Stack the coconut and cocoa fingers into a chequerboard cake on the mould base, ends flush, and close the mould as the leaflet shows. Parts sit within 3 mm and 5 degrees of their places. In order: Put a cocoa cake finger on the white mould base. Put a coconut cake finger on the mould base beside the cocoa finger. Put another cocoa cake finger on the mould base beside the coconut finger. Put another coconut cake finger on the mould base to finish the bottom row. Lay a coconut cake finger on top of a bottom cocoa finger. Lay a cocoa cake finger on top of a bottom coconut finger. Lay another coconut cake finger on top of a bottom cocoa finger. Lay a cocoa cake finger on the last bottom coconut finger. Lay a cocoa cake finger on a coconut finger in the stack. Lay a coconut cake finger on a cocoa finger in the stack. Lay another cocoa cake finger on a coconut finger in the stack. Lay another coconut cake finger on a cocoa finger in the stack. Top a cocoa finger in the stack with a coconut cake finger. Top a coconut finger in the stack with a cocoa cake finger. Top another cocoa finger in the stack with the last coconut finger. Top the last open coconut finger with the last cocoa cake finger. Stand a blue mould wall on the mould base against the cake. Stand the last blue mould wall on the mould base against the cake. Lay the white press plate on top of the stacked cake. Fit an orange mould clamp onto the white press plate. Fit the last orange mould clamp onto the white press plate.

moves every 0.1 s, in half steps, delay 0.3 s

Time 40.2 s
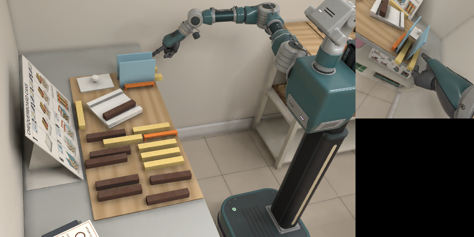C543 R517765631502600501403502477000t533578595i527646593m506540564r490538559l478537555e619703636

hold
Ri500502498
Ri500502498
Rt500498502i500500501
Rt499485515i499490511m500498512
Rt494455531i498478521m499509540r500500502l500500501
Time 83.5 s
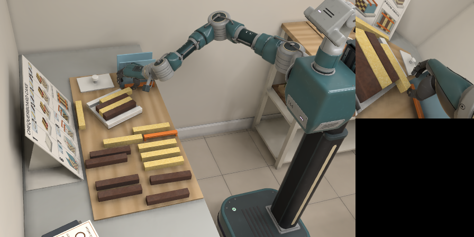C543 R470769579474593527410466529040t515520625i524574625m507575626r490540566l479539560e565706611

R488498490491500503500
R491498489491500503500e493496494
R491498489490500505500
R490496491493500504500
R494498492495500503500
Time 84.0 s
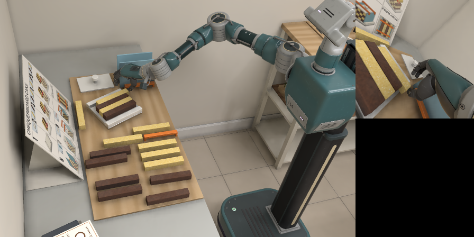C543 R466769576471594519412466532040t515520625i524574625m507575626r490540566l479539560e564707610

R497498495495500503500
R501498496498500501500
hold
hold
hold
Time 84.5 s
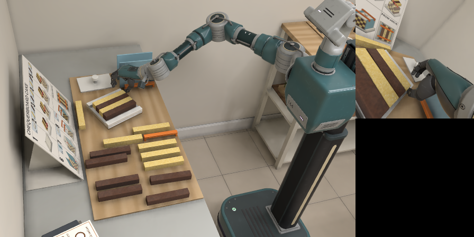C543 R464769574468594513413466535040t515520625i524574625m507575626r490540566l479539560e563707609

hold
R507484504
R513470506
R513458500500496500500
R512456487501490498500
R516468467499478498500
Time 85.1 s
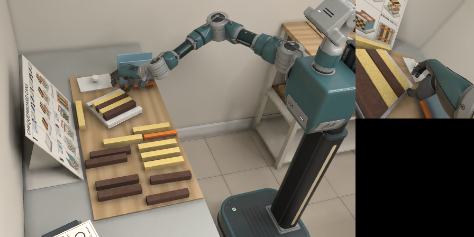C543 R464767575468594513413466534040t515520625i524574625m507574626r490540566l479539560e564706610

R522484454497470495500
R524494447498464493500
R525498443500462494500
R526500441500462494500
R528500441500462494500e505488506
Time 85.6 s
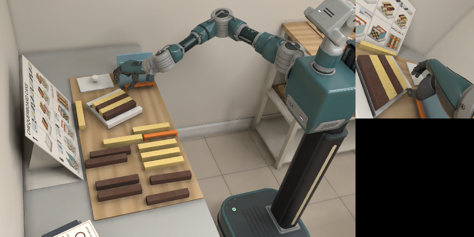C543 R468760568469595507407468520040t515520625i524574625m507574626r490540566l479539560e567704614

R526498441500462494500
R526498441500462494500
R526500441500460494500
R526498441500460494500
R526498441502462494500
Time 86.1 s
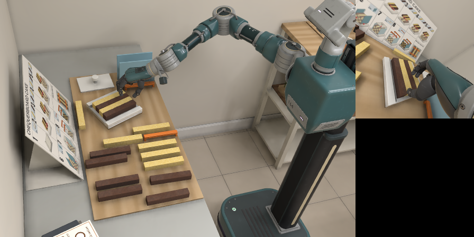C543 R475760553474596497404473487040t515520625i524574625m507574626r490540566l479539560e569702615

R526498441502462494500
R526500439502460494500
R526498439502460494500
R526498439504462495500
R526498439504462495500
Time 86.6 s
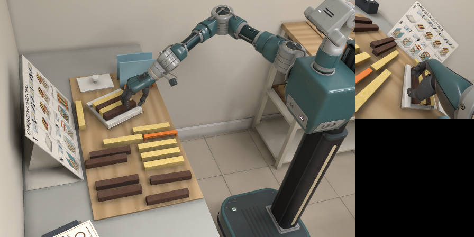C543 R481760538481598490413478455040t515520625i524574625m507574626r490540566l479539560e567701613

R526500439504460495500
R526498439504460495500
R528498440506462495500
R528498440505462497500
R528500440505460497500
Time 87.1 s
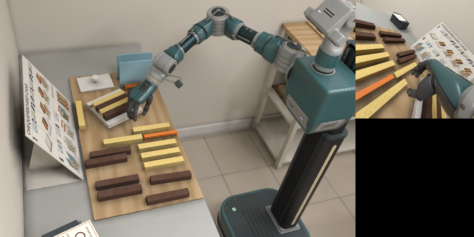C543 R488760522489599488433484427040t515520625i524574625m507574626r490540566l479539560e561699608

R526500439505460497500e468500459
R527498437505460497500e469498455
R527496437505462497500e469504451
R528498440507462498500e472512452
R526500439507462498500e470512445
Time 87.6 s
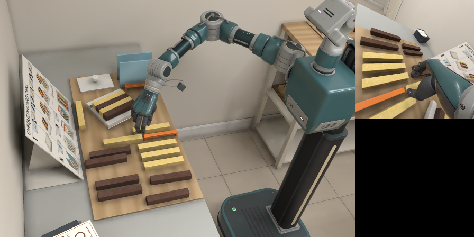C543 R495760507496599490462489408040t515520625i524574625m507574626r490540566l479539560e554700599

R526500439506462500500e473512444
R526498439504462499500e472508440
R528498440506460500500
R528502440506462500500
R526508441506464502500
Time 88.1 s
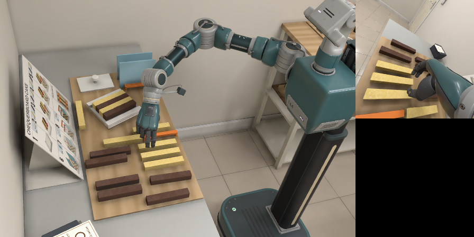C543 R501760492499600495495495400040t515520625i524574625m507574626r490540566l479539560e547702586

R524522449504468501500
R518534466504478501500
R510536482502488501500
R506526493
hold
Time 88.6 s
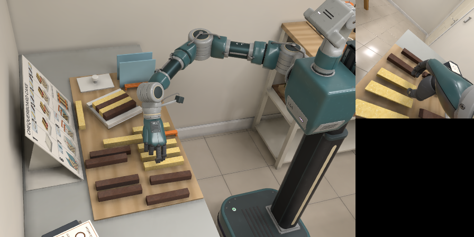C543 R507763478500600499526499404040t515520625i524574625m507574626r490540566l479539560e542704570

hold
R502498501
hold
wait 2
R503520503t500506500i500496501m499494500
R502540507
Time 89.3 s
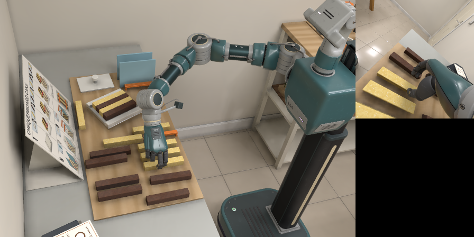C543 R508768477500600500529500404040t515520625i524574625m507574626r490540566l479539560e541707566

R502546507t500506500i500495500m500494500
R501530502t500505500i500493500m500494500
R504516499t500500499i500493500m500494500
R504504499502500501500t500499500i500494500m500494500
Ri499493500m500499500
R502500499i500493499
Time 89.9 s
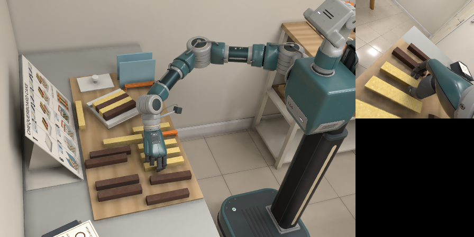C543 R508775478500600500529500404027t515526625i524568626m506567626r490540566l479539560e542712567

Rt500503499i500498499m500498499
Rt500509498i499498498m500495498r500500499l500500499
Rt501513497i499496498m500493498r500500497l501500497
hold
R502498499t501510498i499495499r500500497l501501497
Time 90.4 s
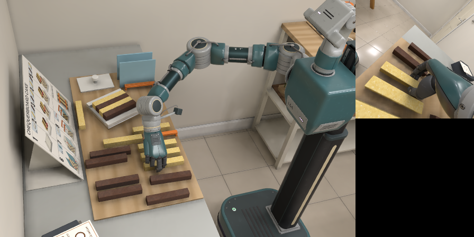C543 R508776478500600500529500404023t515524625i524561626m506564626r490540566l479539560e541712566

Ri499495499r500500497l501500497
Rl500500498
Rr500500497l500500498
hold
Rr500500497l500501498
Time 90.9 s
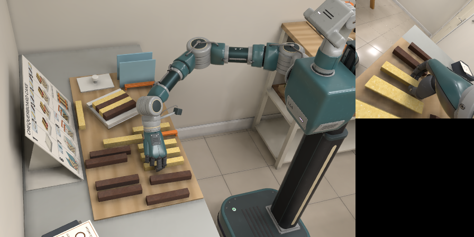C543 R508776478500600500529500404018t515528624i524561625m506561625r490540562l479539556e542712566

hold
R502484499
R502460501500502500500t501510498i499494499m500495498r499501498l500501499
R498440508500510500500e499464516
R492434519500522500500
R488444528500530500500m499495498r500502499l500501499
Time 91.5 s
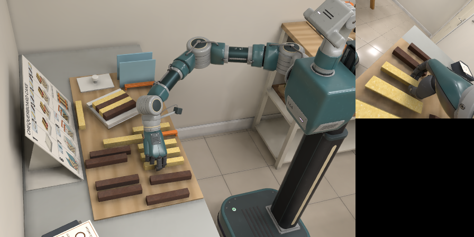C543 R508774478500600500529500404017t515528624i524560625m506560625r491540558l479540552e541712566

R484464533500536500500
R483484535500538500500
R483492535500540500500
R483494535500540500500
R483496535500540500500e512478531
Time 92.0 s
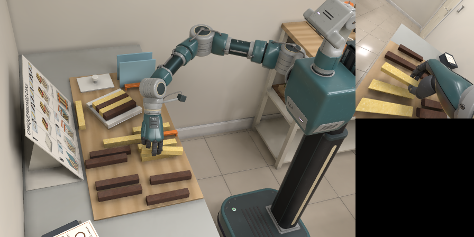C543 R505762484500600500506500400016t515528624i524560626m506560625r490542556l478542551e543703575

R483494537499540502500
R483494537501540502500
R483496535501538502500
R484496533500538500500
R483496535500540500500
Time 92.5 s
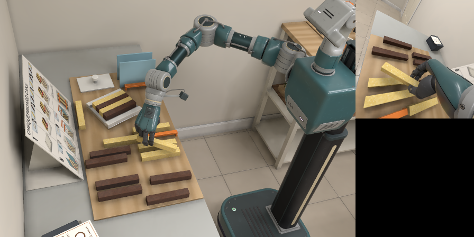C543 R500761493500600500471500404016t515528624i524560626m506560625r490543556l478542551e546698584

R483494537500540500500
R483494537499540502500e510484515
R483494535501540502500
R484494533502540501500
R483494535500540500500
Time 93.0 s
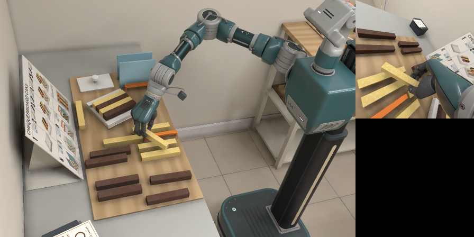C543 R494760503501600500440500420016t515528624i524560626m506560625r490543556l478542551e550694591

R483496535500540500500t500509498
R483496535499540502500
R483494535500540500500
R483494535500540500500e503492503
R483494535502540501500
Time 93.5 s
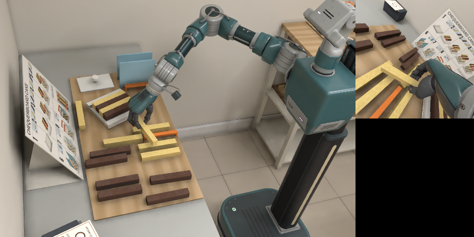C543 R490759512500600500416500446016t515528624i524560626m506560625r490543556l478542551e552691594

R483494535502540501500
R483496535502540501500
R483496535499540502500
R484496533499538502500
R483494535500538500500
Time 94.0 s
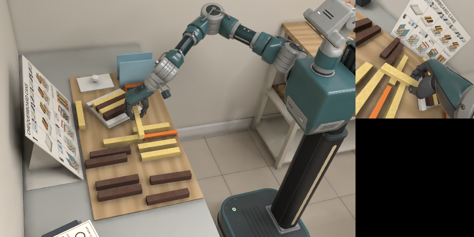C543 R484758521501600500402501479016t515528624i524559626m506560625r490543556l478542551e552690595

R484494533502540501500
R483494535502540501500e493494488
R486494533500540500500e493494488
R483492535500540500500e493498488
R485496535500540500500e492500485
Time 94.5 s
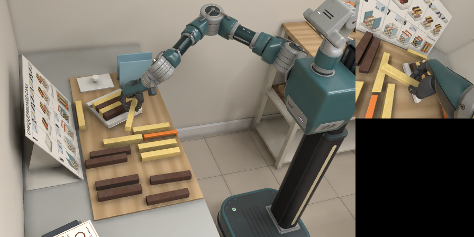C543 R479758530500600500401500514017t515528624i524559626m506560625r490543556l478542551e552690594

R483496535502538501500e491500483
R483494535501538502500e491500483
R484494533499540502500e489500480
R486494533500538500500
R487494531500536500500
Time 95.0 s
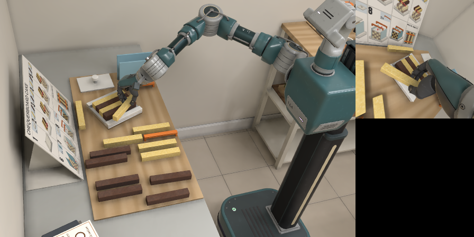C543 R474757540501600500412501547017t515528624i524559626m506560625r490543556l478542551e550689590

R490498526502530501500
R492504521502524501500
R497506512500514500500
R499504504500506500500
hold
